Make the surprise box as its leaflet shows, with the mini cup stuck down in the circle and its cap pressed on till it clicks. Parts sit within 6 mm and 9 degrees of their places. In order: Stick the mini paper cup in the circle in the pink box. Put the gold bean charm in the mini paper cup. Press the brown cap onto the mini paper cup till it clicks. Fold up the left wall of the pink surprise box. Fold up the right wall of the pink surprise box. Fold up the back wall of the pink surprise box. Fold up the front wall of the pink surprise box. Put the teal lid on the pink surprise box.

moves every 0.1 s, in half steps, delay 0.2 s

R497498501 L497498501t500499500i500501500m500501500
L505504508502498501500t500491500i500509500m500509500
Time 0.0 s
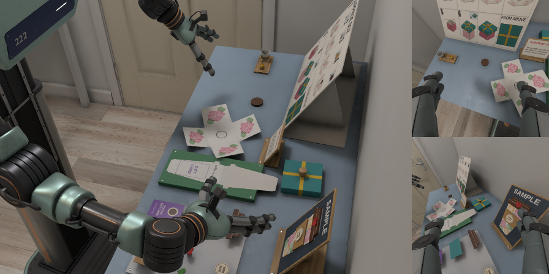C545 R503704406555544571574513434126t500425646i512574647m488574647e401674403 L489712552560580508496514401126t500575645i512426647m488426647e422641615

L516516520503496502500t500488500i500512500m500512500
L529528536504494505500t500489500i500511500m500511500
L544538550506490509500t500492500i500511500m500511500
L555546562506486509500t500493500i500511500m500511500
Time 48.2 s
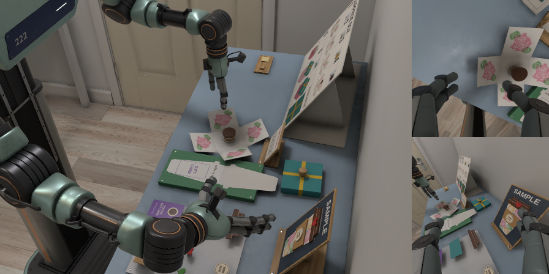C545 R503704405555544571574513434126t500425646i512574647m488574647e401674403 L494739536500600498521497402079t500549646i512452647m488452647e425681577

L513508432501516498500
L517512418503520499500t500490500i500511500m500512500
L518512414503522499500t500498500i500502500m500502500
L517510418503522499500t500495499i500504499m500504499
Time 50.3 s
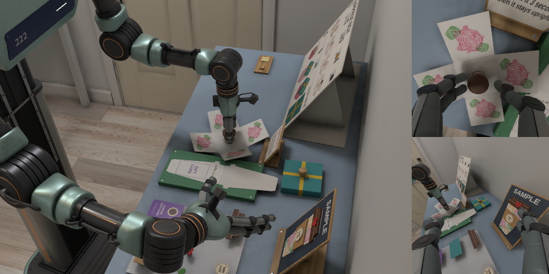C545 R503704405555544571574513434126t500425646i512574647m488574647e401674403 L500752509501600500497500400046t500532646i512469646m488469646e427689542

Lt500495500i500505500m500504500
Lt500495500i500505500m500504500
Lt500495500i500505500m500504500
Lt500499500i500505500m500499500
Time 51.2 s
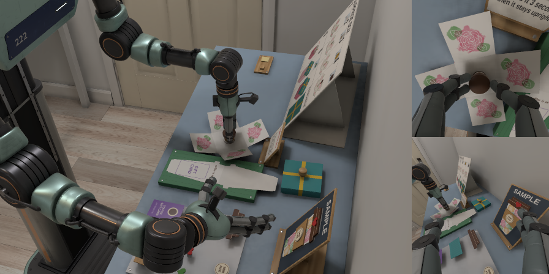C545 R503704405555544571574513434126t500425646i512574647m488574647e401674403 L500752509501600500497500400033t500525645i512475647m488474647e427689542

hold
L497498515
L496498528
L495498537
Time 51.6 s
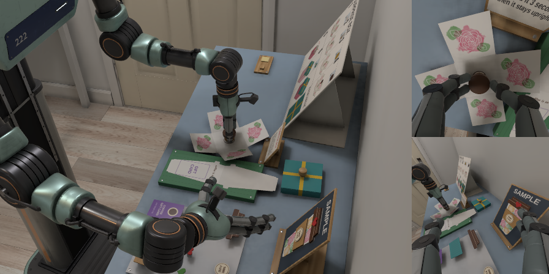C545 R503704405555544571574513434126t500425646i512574647m488574647e401674403 L500752510501600500497500400033t500525645i512475647m488474646e427689543

L494498534t500496499i500504499
L496498536
L494498534
L493498536
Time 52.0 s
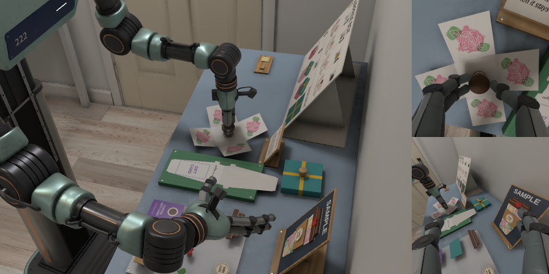C545 R503704405555544571574513434126t500425646i512574647m488574647e401674403 L500752518501600500497500400033t500525645i512476646m488474646e426689550

L496498536
L494498534t500495499
L496498528m500504500
L496498517
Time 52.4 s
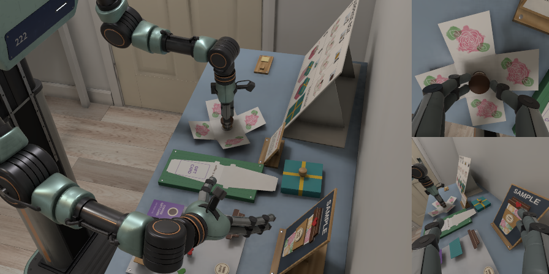C545 R503704405555544571574513434126t500425646i512574647m488574647e401674403 L499752525501600500497500400033t500525645i512476646m488474646e426687558

hold
hold
L499498502
Lt500496499i500503499m500503499
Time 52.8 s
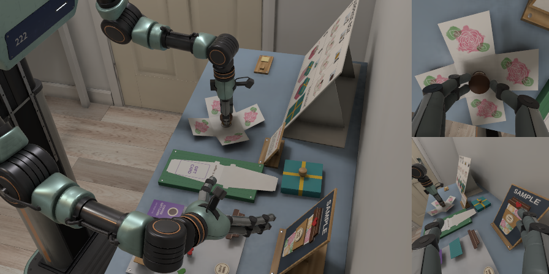C545 R503704405555544571574513434126t500425646i512574647m488574647e401674403 L499752527501600500497500400033t500525646i512476646m488474647e426687560

Lt500499500i500501500m500501500
L497496501t500501500i500499500m500499500
Lt500502500i500498500m500498500
L499492502t500503500i500496500m500496500
L498476503t500504500i500495500m500495500
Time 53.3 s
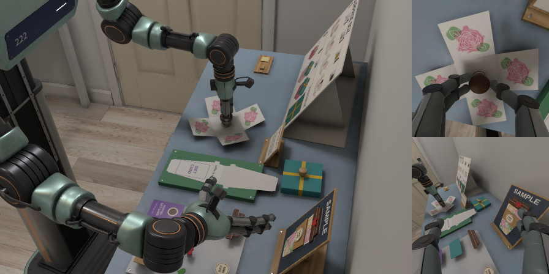C545 R503704405555544571574513434126t500425646i512574647m488574647e401674403 L499752527501600500497500400035t500526646i512475647m488473647e426687560

L497458508497498501500t500504500i500497500m500497500
L492456523491490499500t500511500i500490500m500490500
L488466545485480497500t500518500i500482500m500483500
L485490557479474499500t500524500i500476500m500477500
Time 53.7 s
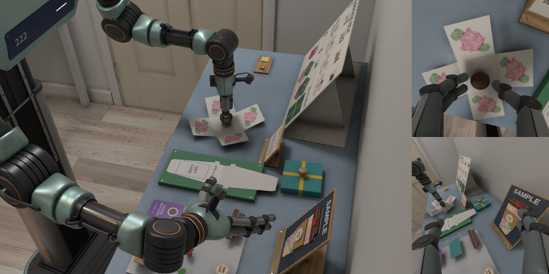C545 R503704405555544571574513434126t500425646i512574647m488574647e401674403 L499746528501600498498498400044t500531646i512470647m488469647e426685566

L484510558479474499500t500524500i500473500m500475500
L487522549482478498500t500521499i500478499m500480499
L491522537487484499500m500487499
L495512518493492500500t500508499
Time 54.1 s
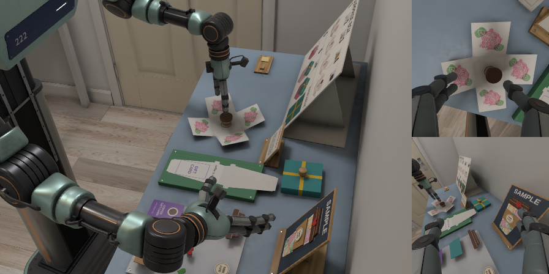C545 R503704406555544571574513434126t500425646i512574647m488574647e401674403 L496744538503599487514487402090t500554646i512447647m488446648e425677584

Li500498500
L498498499
hold
hold
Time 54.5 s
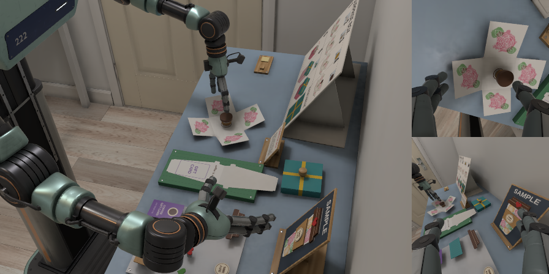C545 R503704405555544571574513434126t500425646i512574647m488574647e401674403 L495748543504598481521480404117t500568645i512434646m488434647e424673591

L497498501t500499500
L497500501
L497510498500498500500
L495520497500496500500
L495524497
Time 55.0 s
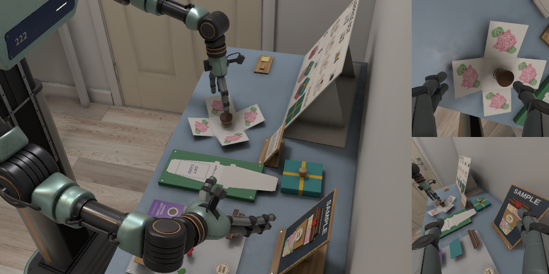C545 R503704405555544571574513434126t500425646i512574647m488574647e401674403 L495748543505598481521481404117t500568645i512433647m488434647e424673590

L497520498
L497510498
hold
L497498501
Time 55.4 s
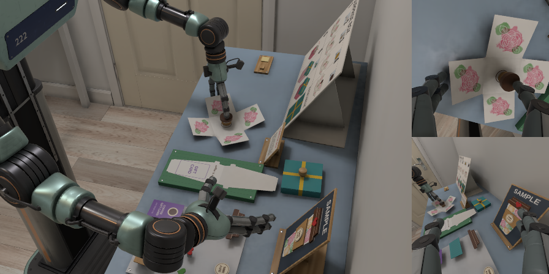C545 R503704405555544571574513434126t500425646i512574647m488574647e401674403 L495753542505598481523481405117t500568645i512433647m488434647e422676587

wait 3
L496500502
L495500504
L495502504
L499504502t500500501
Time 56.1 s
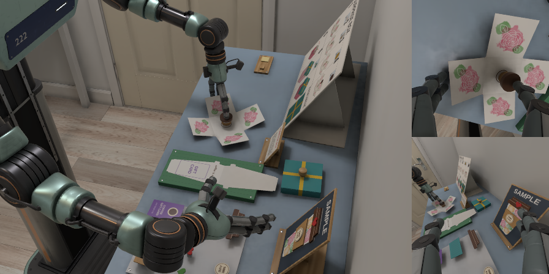C545 R503704405555544571574513434126t500425646i512574647m488574647e401674403 L494753542505598481523481405117t500568645i512433647m488434647e422675587

hold
hold
Lt500499501
L497502501t500498501
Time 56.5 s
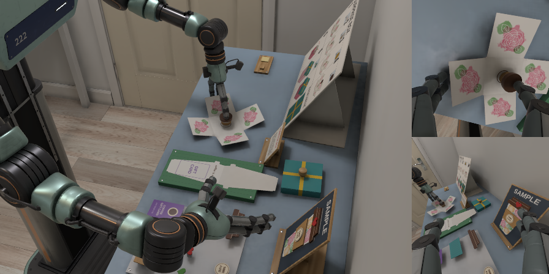C545 R503704405555544571574513434126t500425646i512574647m488574647e401674403 L494754543505598480522480405118t500569645i512433647m488434647e422675587

Lt500495500i500504500m500504500
L498502496t500488500i500512500m500511500
L500502493500498500500t500488500i500512500m500511500
L501498491506500502500t500488501i500512500m500511500
L500494493514500504500t500490501i500512500m500511500
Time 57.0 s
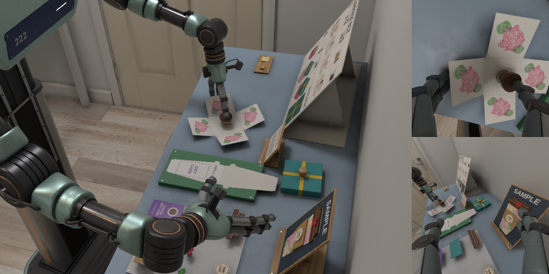C545 R503704405555544571574513434126t500425646i512574647m488574647e401674403 L494754542505598480522479405107t500565645i512441647m488441647e422676587

L499490490520500506500t500491501i500512500m500511500
L500490488524500506500t500490500i500512500m500511500
L501490487524500506500t500490500i500512500m500512500
L500492488523498505500t500489500i500512500m500512500
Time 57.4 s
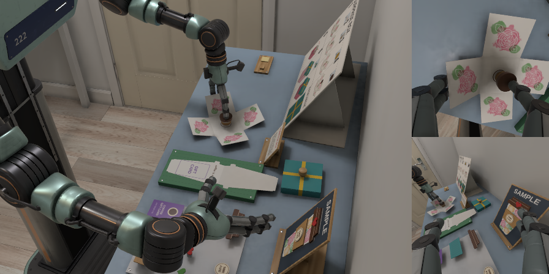C545 R503704405555544571574513434126t500425646i512574647m488574647e401674403 L495752540504599486523486404089t500558645i512453647m488452647e423678583

L500496488518498505500t500489501i500512500m500512500
L500498488512500503500t500488501i500512500m500512500
L501500491t500488501i500512500m500512500
L501504491t500488500i500512500m500513500
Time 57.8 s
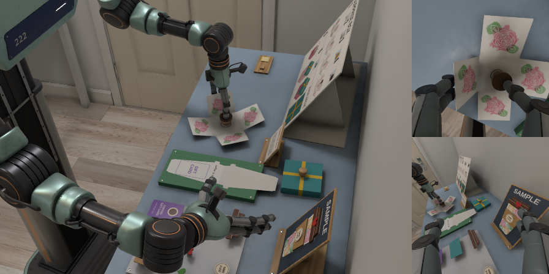C545 R503704405555544571574513434126t500425646i512574647m488574647e401674403 L495750537500600500524500403065t500549645i512466647m488466647e424683573

L501506491502500501500t500488500i500511500m500511500
L500506488500500500500t500488500i500506500m500506500
L500506488500498500500t500488500i500504500m500504500
L499506490500498500500t500488500
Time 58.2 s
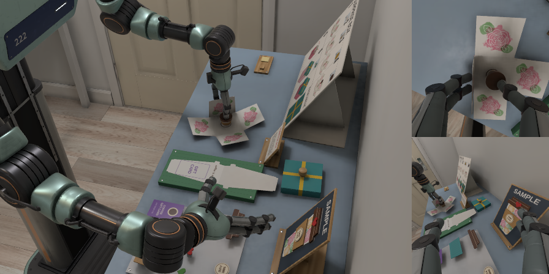C545 R503704405555544571574513434126t500425646i512574647m488574647e401674403 L496749534500600501523501403038t500536646i512481647m488481647e425685568

L500506493500500500500t500487500
L500506496500500500500t500496499i500502499m500502499
L498506499t500496498i500504498m500504498
Lt500494498i500506498m500506498
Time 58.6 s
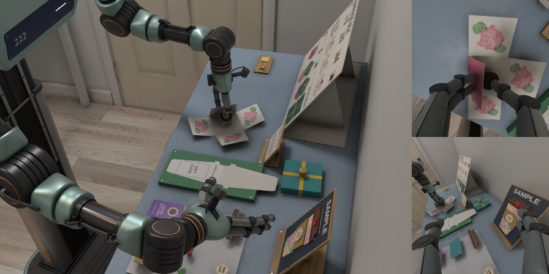C545 R503704405555544571574513434126t500425646i512574647m488574647e401674403 L497749531501600499523498403024t500525646i512484647m488483647e425685566

Lt500493498i500506498m500506498
L498504503i500504499
L497504501500500500500t500498500i500503500m500504500
hold
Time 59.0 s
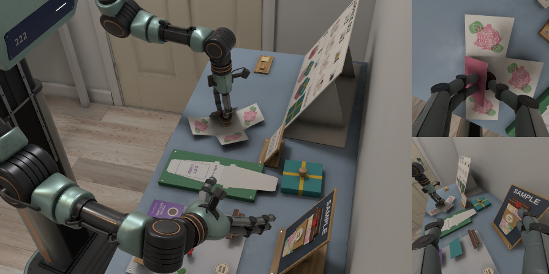C545 R503704405555544571574513434126t500425646i512574647m488574647e401674403 L497750531501600499523499403015t500521644i512488645m488488645e425686566

hold
hold
hold
hold
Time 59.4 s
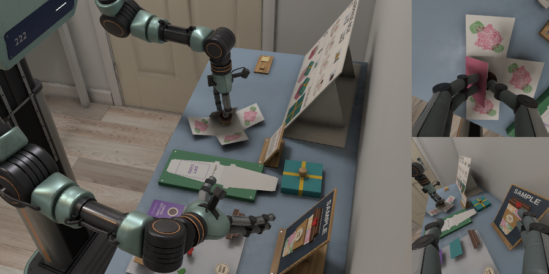C545 R503704405555544571574513434126t500425646i512574647m488574647e401674403 L497750531501600499523499403014t500520644i512489646m488489646e425685566

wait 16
L496502507497500501500t500502500i500498500m500499500
L496498514496500500500t500513502i500484502m500484502
L493496526t500524501i500474502m500474502
L491494532500500500500t500525501i500471501m500470501
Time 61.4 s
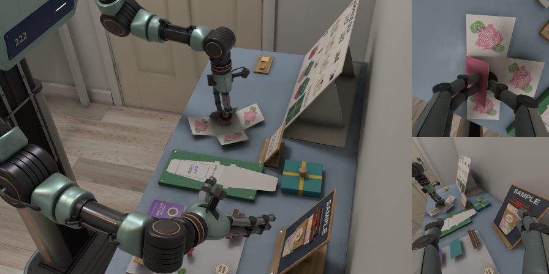C545 R503704405555544571574513434126t500425646i512574647m488574647e401674403 L497750532501600497523497403021t500524645i512486646m488486646e424685569

L490494530502500501500t500517500i500475499m500476499
L492492523m500484499
L495484511m500492499
L498474503
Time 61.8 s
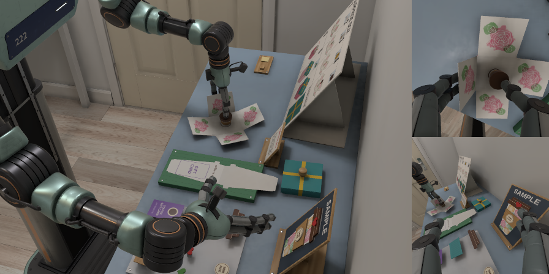C545 R503704405555544571574513434126t500425646i512574647m488574647e401674403 L495749538500600498523498403075t500548646i512455647m488456647e424682575

L498460499
L498454496503500499500t500504500i500496500m500496500
L502464478506500502500t500513500i500488500m500488500
L509480456511500502500t500515500i500484500m500483500
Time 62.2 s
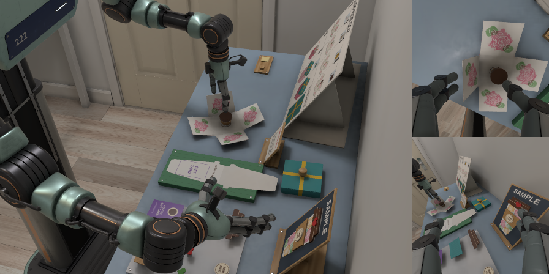C545 R503704405555544571574513434126t500425646i512574647m488574647e401674403 L495743539501600498523498403079t500549646i512452646m488452647e425681578

L517498430517500504500t500512500i500486500
L522510412523498505500t500509499
L521526409523500505500i500497500
L515538422518500505500t500503500
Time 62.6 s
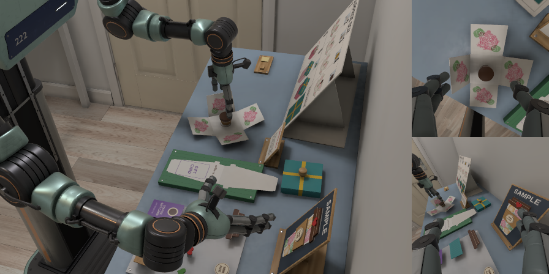C545 R503704406555544571574513434126t500425646i512574647m488574647e401674403 L498741526498600509524510403112t500565646i512435647m488436647e428688554

L510538444515500503500t500499500
L507528464509500501500t500499500
L504514483504502500500
hold
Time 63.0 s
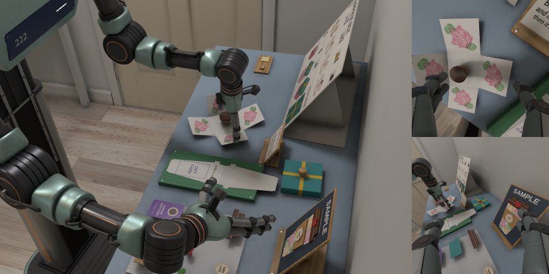C545 R503704405555544571574513434126t500425646i512574647m488574647e401674403 L501747513495598520523521405115t500567645i512434647m488435647e431688536

hold
hold
L498512506
L498524506
L498526506
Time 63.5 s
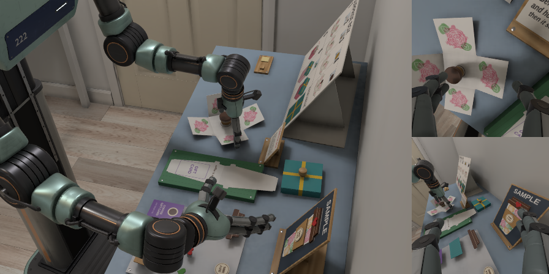C545 R503704405555544571574513434126t500425646i512574647m488574647e401674403 L501749512495598521522522405115t500566645i512434647m488435647e432688533

L500520504t500496500i500504500m500503500
L498510506t500488500i500512500m500511500
L495504511i500512500m500512500
L495498516492500497500t500491500i500513500m500513500
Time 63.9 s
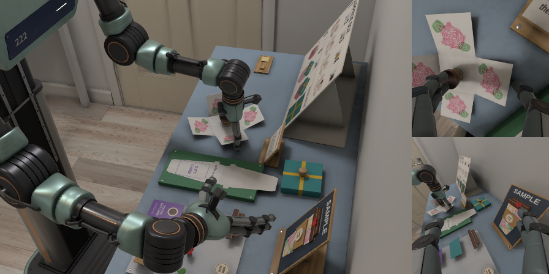C545 R503704405555544571574513434126t500425646i512574647m488574647e401674403 L502754513495598522522522405112t500564645i512435646m488435646e432687534

L494494517483500496500t500495500i500514501m500514501
L494490520474502495500t500496500i500515501m500514501
L493490522471502493500t500496500i500514501m500514501
L493494522471500493500t500495500i500513501m500513501
